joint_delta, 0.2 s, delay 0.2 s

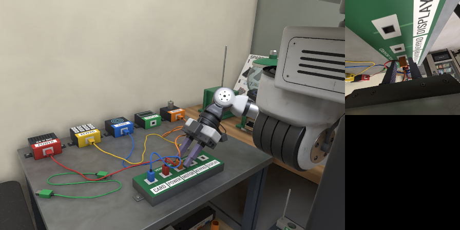R joints 99 70 -90 135 112 -78 -55, 533 -14 904, 0 70 -71, -100 0 0, 32. Torso joints 630. Base. Camera 75 409 1286, 72 -59 -36, -62 -78 3

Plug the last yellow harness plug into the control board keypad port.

R489583593521527498613500 T501 B500500500
